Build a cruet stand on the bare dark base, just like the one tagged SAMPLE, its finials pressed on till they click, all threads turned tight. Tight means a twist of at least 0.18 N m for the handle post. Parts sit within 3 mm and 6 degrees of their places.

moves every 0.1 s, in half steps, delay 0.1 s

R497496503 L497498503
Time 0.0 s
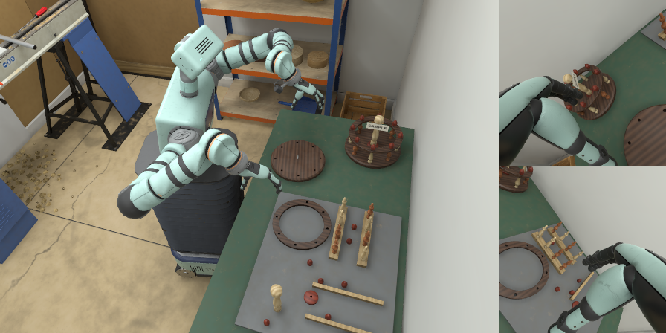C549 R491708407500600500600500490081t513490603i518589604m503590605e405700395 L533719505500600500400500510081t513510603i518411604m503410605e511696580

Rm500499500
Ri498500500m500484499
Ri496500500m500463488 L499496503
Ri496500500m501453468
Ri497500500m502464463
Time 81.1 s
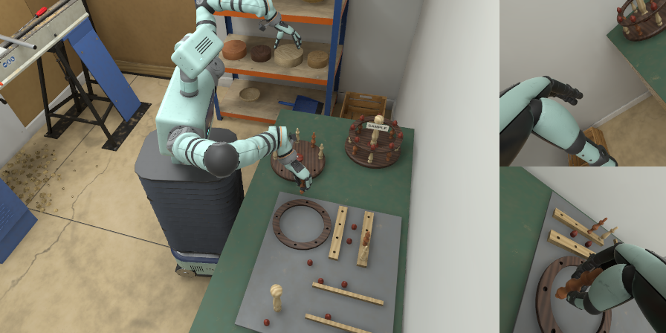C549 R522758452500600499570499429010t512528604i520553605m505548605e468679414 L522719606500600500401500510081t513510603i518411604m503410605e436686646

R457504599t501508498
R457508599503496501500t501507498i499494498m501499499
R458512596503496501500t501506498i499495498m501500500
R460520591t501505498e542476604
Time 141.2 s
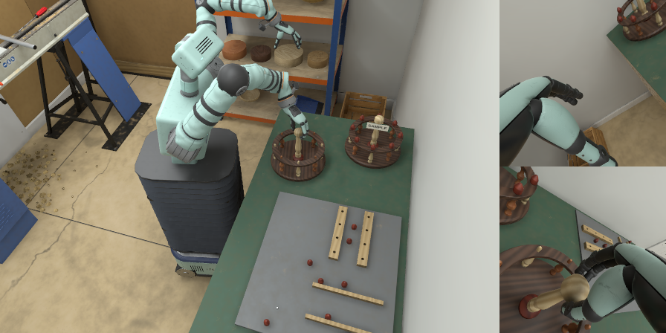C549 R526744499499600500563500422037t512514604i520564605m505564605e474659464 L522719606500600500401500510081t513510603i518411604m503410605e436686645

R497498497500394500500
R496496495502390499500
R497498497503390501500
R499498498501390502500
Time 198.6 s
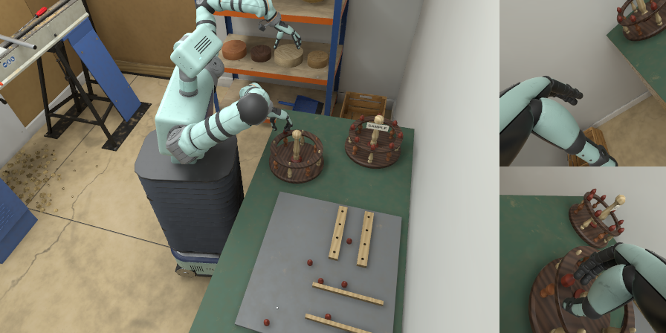C549 R510754516501600501600499490029t512519605i520561606m505560605e487673452 L523719606500600500401500510081t513510603i518411604m503410605e436686646

R495486498i500499500
Ri500497499
hold
R499494498
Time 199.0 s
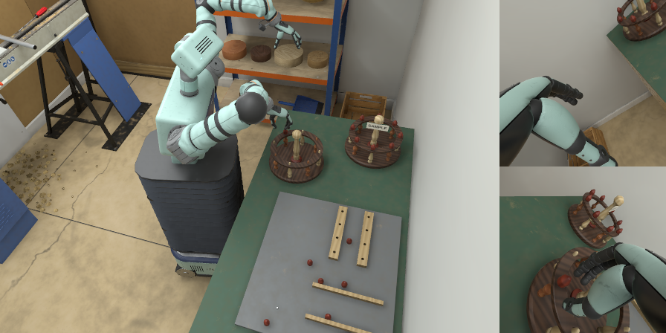C549 R510751516500600500600500490029t512519605i520561606m505560605e486673452 L522719606500600500401500510081t513510603i518411604m503410605e436686646

R499476498500506500500
R500454494500512500500
R504432483500520500500
R509418470500528500500
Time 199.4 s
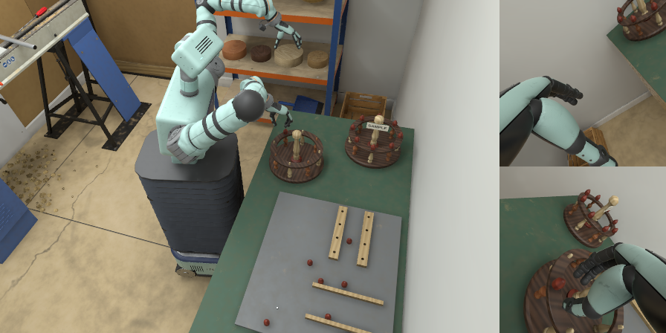C549 R510745515500600501599500484028t513519605i520560606m505560605e481667451 L523719606500600500401500510081t513510603i518411604m503410605e436686646

R518428451500532500500
R526450437500530500500
R525472442498524501500
R521488452497518499500
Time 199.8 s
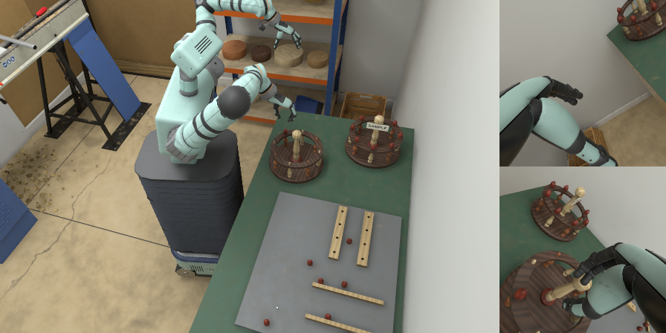C549 R515731505500600501593501462028t513519605i520560606m505560605e474662444 L522719606500600500401500510081t513510603i518411604m503410605e436686646

R519496453497518499500
R519498448500520500500
R526504433500524500500
R535510414499530498500e501520461
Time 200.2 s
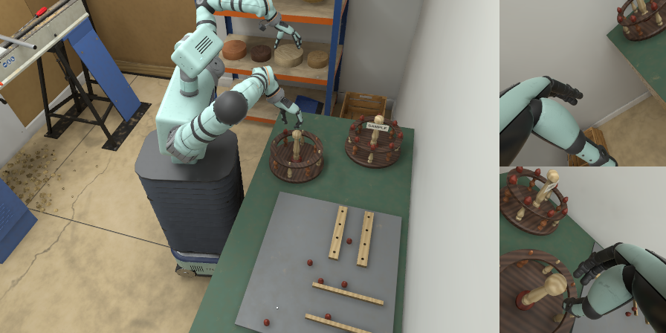C549 R520731494500600501586501449028t513519605i520560606m505560605e473663438 L522719606500600500401500510081t513510603i518411604m503410605e436686646

R540514405499534498500e502524462
R539518403498536501500e502522469
R540524405498536501500e505524472
R540526405499536498500
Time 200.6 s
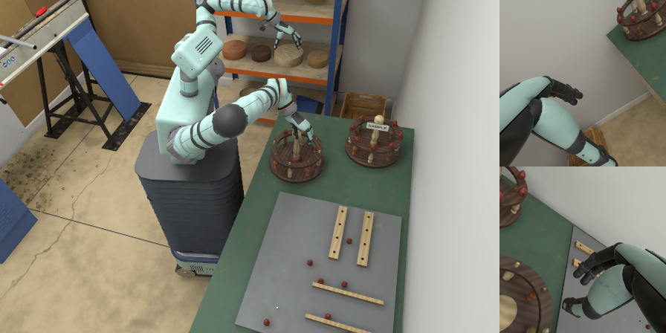C549 R529735474499600500570501429028t513519605i520560606m505560605e473668430 L522719606500600500401500510081t513510603i518411604m503410605e436686645

R538528406499538498500
R538530406497538499500
R539534408497536499500
R539534407499534498500
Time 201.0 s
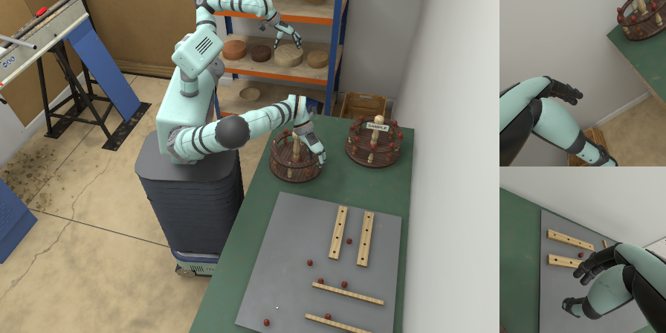C549 R538741456500600500551501414028t513519605i520560606m505560605e474673427 L522719606500600500401500510081t513510603i518411604m503410605e436686645

R537534413499534498500
R534532421499532498500
R527526436497526499500
R520520450497520499500
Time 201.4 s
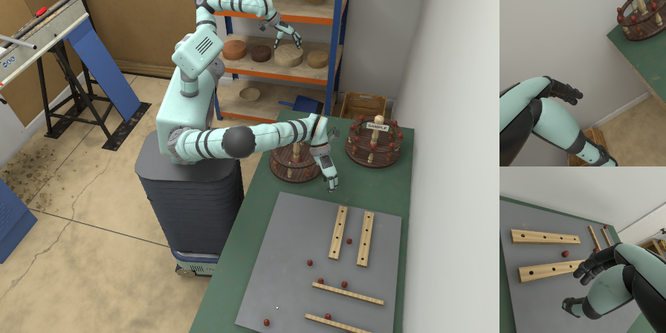C549 R547750435499600501525501403028t513519605i520560606m505560605e479680424 L522719606500600500401500510081t513510603i518411604m503410605e436686645

R518522451499520498500
R522526445499522498500
R530534431499526498500
R534542421499530498500
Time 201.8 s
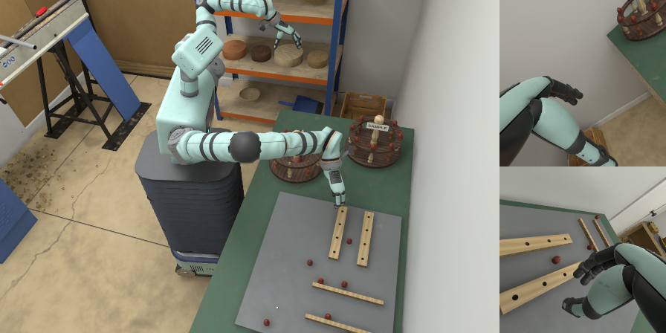C549 R552755424499600500508500400028t513519605i520560606m505560605e484687425 L522719606500600500401500510081t513510603i518411604m503410605e435686645

R535550418499528498500
R532554426499520498500
R520552446
R512544467499502498500
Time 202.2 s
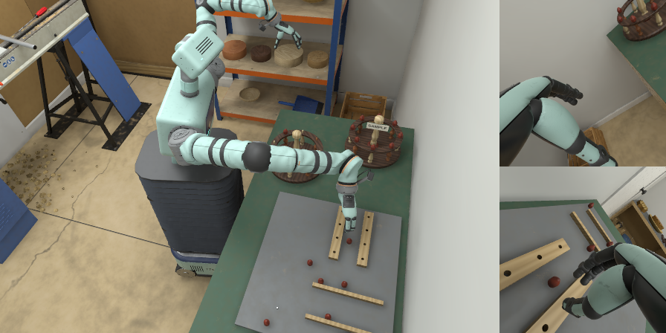C549 R559765409499600500491500400028t513519605i520560606m505560605e490698426 L523719606500600500401500510081t513510603i518411604m503410605e435686645

R505524485
hold
hold
hold
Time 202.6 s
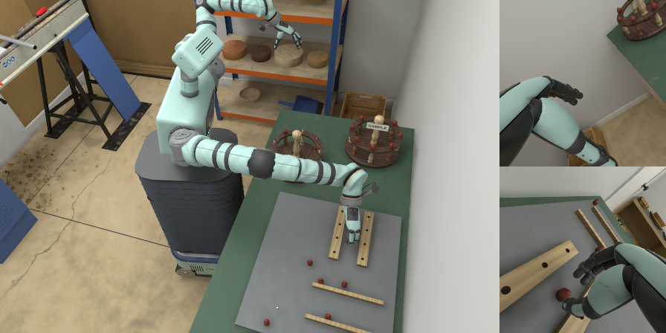C549 R561772404500600500490500401028t513519605i520560606m505560605e492704426 L522719606500600500401500510081t513510603i518411604m503410605e435686645

R495514498
R492528497497500499500
R494534496
R497532497
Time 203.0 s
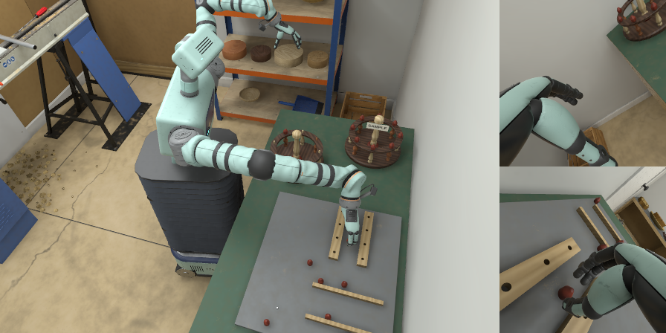C549 R561776404500600499490499401028t513519605i520560606m505560605e493706426 L522719606500600500401500510081t513510603i518411604m503410605e435686645

R497518499
R496504502
hold
R497496499t500503500i500496500m500497500
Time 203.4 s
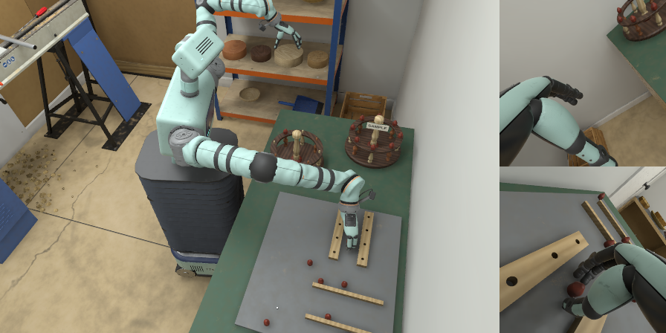C549 R561780404500600499490499401028t513519605i520560606m505560605e493708426 L522719606500600500401500510081t513510603i518411604m503410605e435686645

Rt500505500i500494500m500495500
Rt500505500i500494500m500495500
Rt500505500i500494500m500495500
Rt500504500m500496500
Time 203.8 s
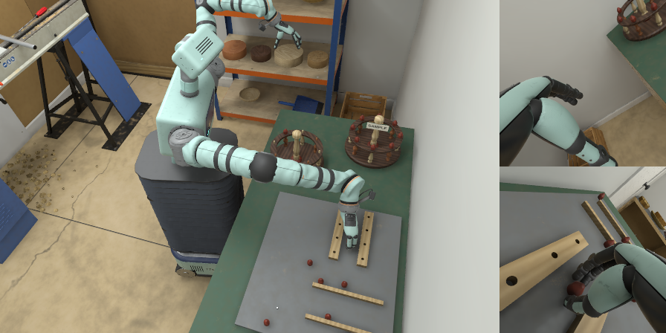C549 R561780404500600499490499401019t513523605i520554606m505555605e493708426 L522719606500600500401500510081t513510603i518411604m503410605e435686645

Rt500501499i500497499m500499499
Rt500506499i499496499m500497499
Rt501508498i499495499m500496499
Rt501507498i499496499
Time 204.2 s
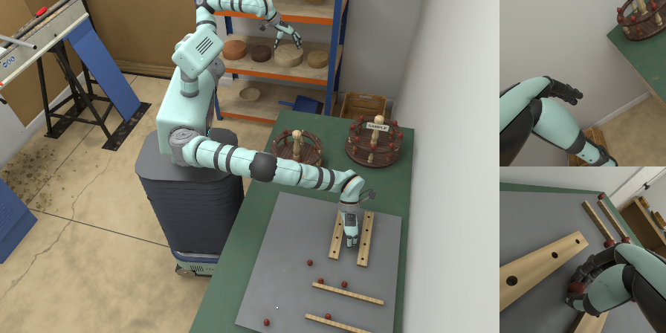C549 R561780404500600499490499401012t513526604i520551605m505552605e493708426 L522719606500600500401500510081t513510603i518411604m503410605e435686645

R497494499i499496499
R497488499
R496484500t500505499
R496482500
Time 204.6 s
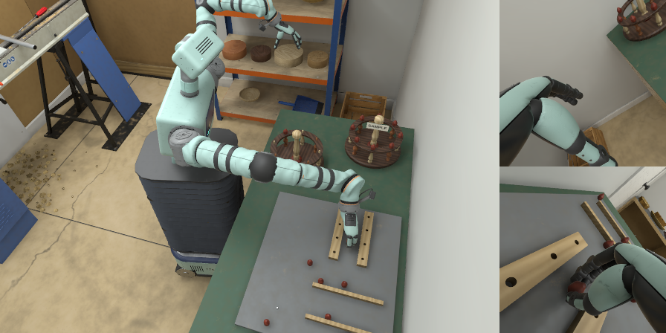C549 R561779404500600499490499401011t513527604i520550606m506551605e493707426 L522719606500600500401500510081t513510603i518411604m503410605e435686645

R498480501
R498480501
R498486501
hold
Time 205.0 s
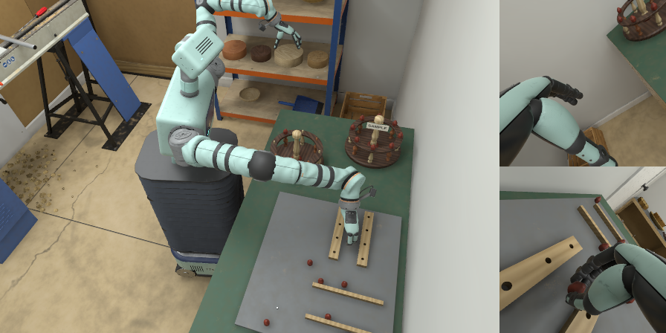C549 R561775404500600499490499401011t512527604i520550605m505551605e492705426 L522719606500600500401500510081t513510603i518411604m503410605e435686645

Rt501505499i500497499
hold
R496494502500498500500t501504499i500498499
R495480509500492500500t500503499m500498499
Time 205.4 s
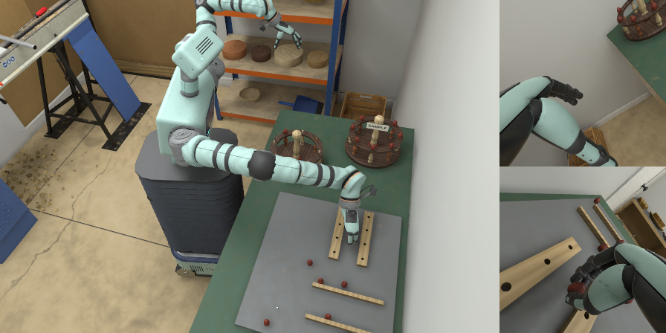C549 R561775404500600499490499401011t513527604i520550605m506551605e492705426 L522719606500600500401500510081t513510603i518411604m503410605e435686645

R496468521500484500500
R495460545500476500500
R495458570500468500500t501506499
R496464584501464502500t501507498i499497499m500497499
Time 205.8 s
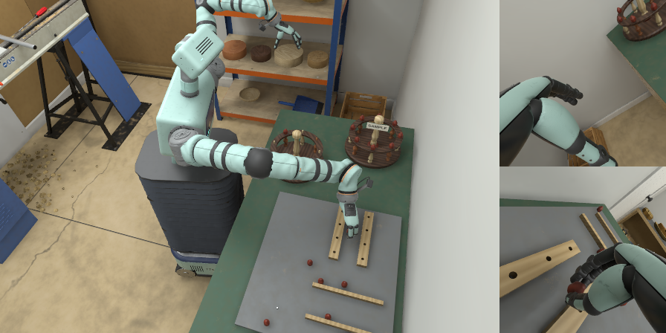C549 R560769411500600499505499400012t513526604i520550605m506551605e489697424 L522719605500600500401500510081t513510603i518411604m503410605e435686645

R497470590503464501500t501508498e495468513
R495476587502464499500e501472517
R494482578500468500500
R495486565501474502500t500505498
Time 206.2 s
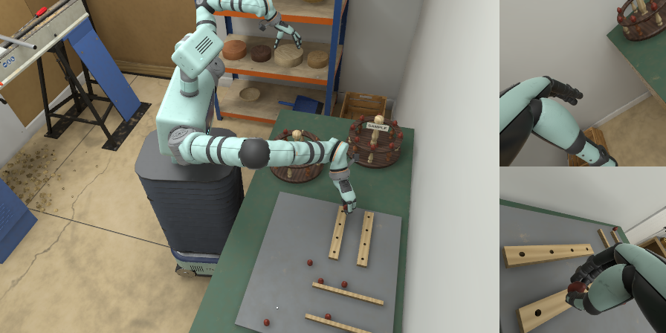C549 R560763431501600499532499405011t513527604i520550605m506551605e487690427 L522719606500600500401500510081t513510603i518411604m503410605e436686645

R497486555503476501500t500505499
R496486562503472501500t500504499i500498500
R493484577500468500500
R492482588500466500500
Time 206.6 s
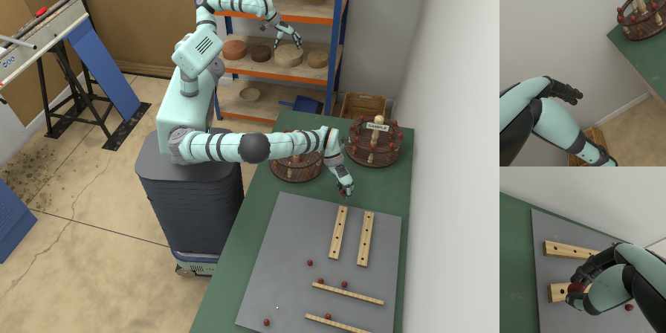C549 R559761445500600499551499414011t513526604i520550605m506551605e487688430 L522719606500600500401500510081t513510603i518411604m503410605e436686645

R489482592500464500500
R487480592502462499500m499498499
R484482591503462501500t500503499
R484482589501462502500
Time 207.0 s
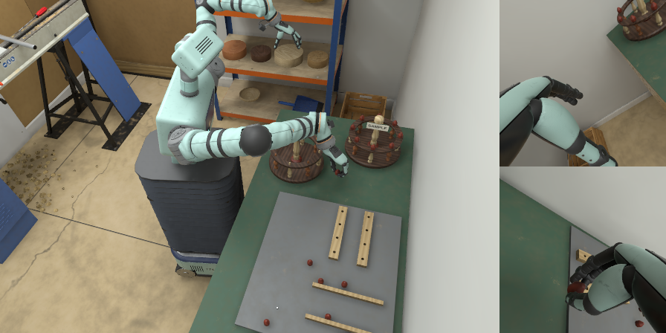C549 R557757466501600499573499431011t513526604i520550606m505551605e489685434 L522719606500600500401500510081t513510603i518411604m503410605e436686645

R481482588501462502500t501504499m500498499
R476480588502462499500t501507499i499497499m500497499
R472480588502462499500
R467482586503462501500t500508498i499496498m500496498
